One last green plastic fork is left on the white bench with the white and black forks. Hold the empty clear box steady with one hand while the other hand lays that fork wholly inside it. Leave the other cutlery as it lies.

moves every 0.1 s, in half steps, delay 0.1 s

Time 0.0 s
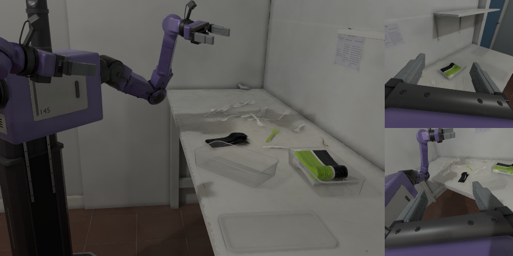C519 R431538474559520578579508439094e322558418 L528525571580513441440521423094e461592636

hold
R507504504498500501500 L507510504495498504500
R518510514496500501500 L517526510488492509500
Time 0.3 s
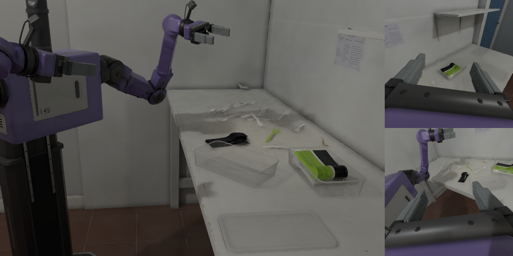C519 R431538474559520578579508439094e322558418 L528525571580513441440521423094e461592636

R538520527492502502500 L537550521478486517500
R556530539489502505500 L554572531469478523500
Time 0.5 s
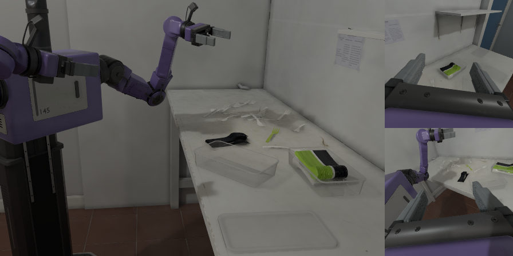C519 R433539476559521578579507439094e323559417 L530528572581514443442515420094e461593635

R573542548487504506500 L571592539460472528500
R584550558483504507500 L582604544454466529490
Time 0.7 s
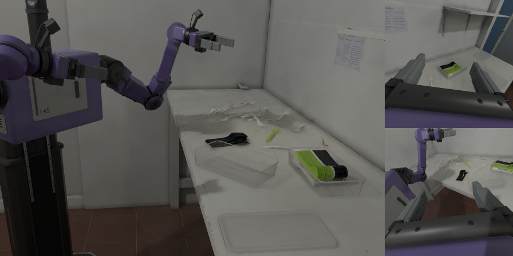C519 R438542480559525577578506438094e329559415 L535535575584514448447501415094e458598634

R590556563481504507500 L591608544451460524500
R592560564481504507489 L595608544450456516487
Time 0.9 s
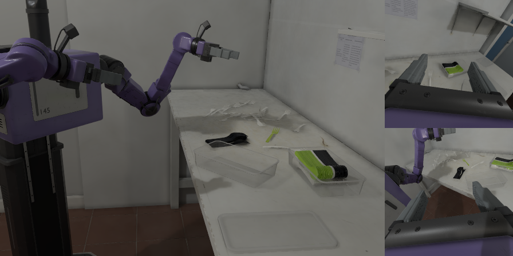C519 R446547485559531575578505437094e338559413 L543545579588515455457483411084e455604630

R594562563481504507500 L597606544449452512500
R594564561481506507485 L597606544451450511487
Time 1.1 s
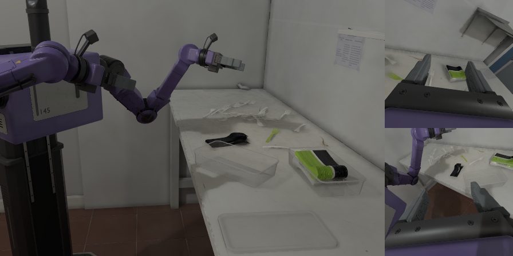C519 R455552491559536572577503436083e349557413 L552555583593513466472467410072e452611625

R594564561479506506500 L597606542452448515500e511546410
R591566560479506506490 L594610541457448524489
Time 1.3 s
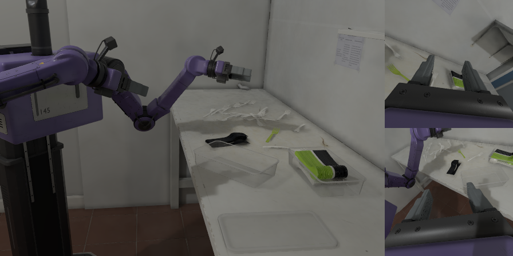C519 R464558497559542569576501435072e360555414 L561565587597513479488452413059e451617617

R589568561479504508500 L589608538464448535500
R589568561481504507489 L582604536471450547492e571484433
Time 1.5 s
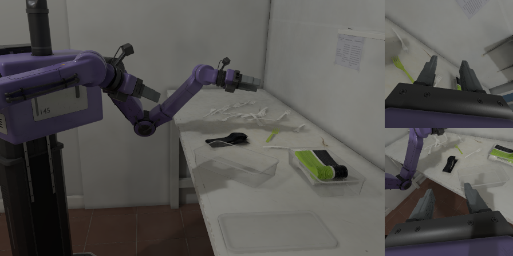C519 R473564503559548565575498434062e371552417 L570575591598519493506440420048e453620609

R591570558481504507500 L570596535480454555500e586472404
R589572559481506505489 L558588530486458562500e595456379
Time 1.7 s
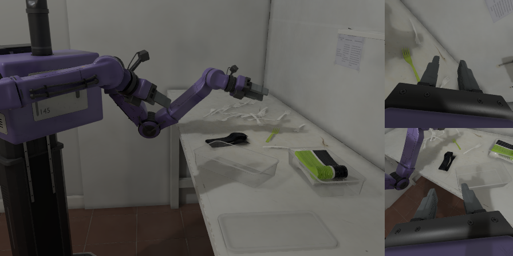C519 R479569507558552563575497434051e381550421 L576583593595530503522436426040e459619602

R586574557481506505500 L547584520491462567500e596438374
R586574555481506505500 L540576516496462568500e594414397
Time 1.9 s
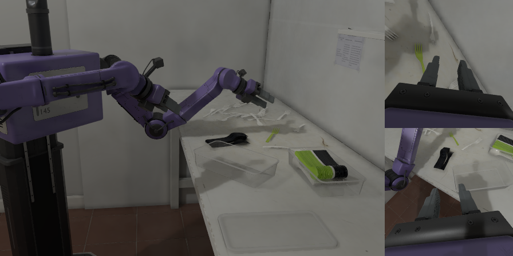C519 R489578514557558558574494433040e390548428 L583594596584552515549441436040e468616591

R583578554479504508500 L531568516499464565500e585402425
R581580554479504508500 L525558516502468560500e576394450
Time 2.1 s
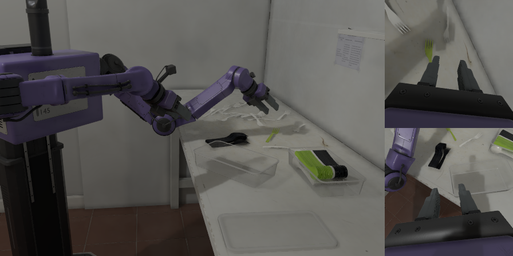C519 R497585519557563553573491433040e399548435 L587601598568569524568453443040e476609581

R574580550483504505500 L518552514502472551500e565394474
R564574543486504504500 L514546513503476543500e558396490
